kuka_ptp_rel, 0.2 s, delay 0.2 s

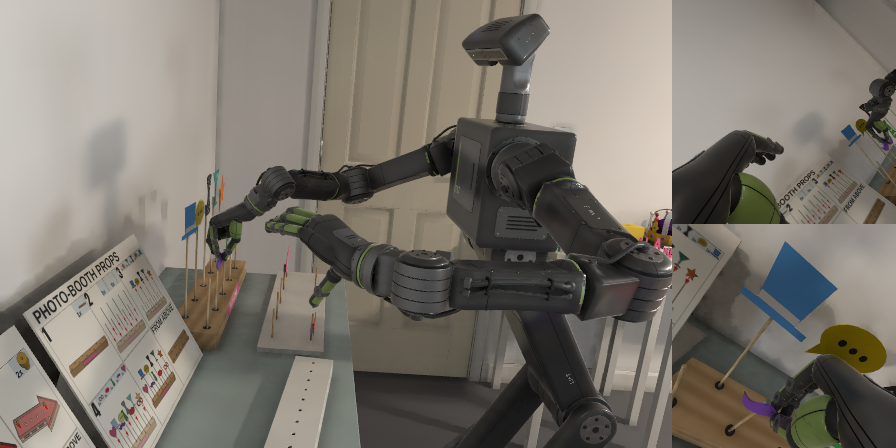R joints 61 24 -64 82 25 -74 60, 632 -113 938, 11 0 -99, 99 -12 11, 0, tips 16 39 124, 24 51 126, 6 52 125, -10 43 56, -22 42 51. L joints -28 73 31 90 163 -54 -87, 446 423 1107, 55 -56 -62, -43 44 -79, 96, tips 15 12 123, 21 -106 124, 4 -106 125, -13 -107 122, -28 -104 102. Torso joints 469. Base. Camera 452 1234 1371, -6 -97 -24, -100 5 8

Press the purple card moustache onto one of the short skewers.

R: PTP_REL {A1 -0.44, A2 -0.10, A3 -0.11, A4 -0.49, A5 -0.38, A6 0.66, A7 0.08}
R: GRIP(0.5)
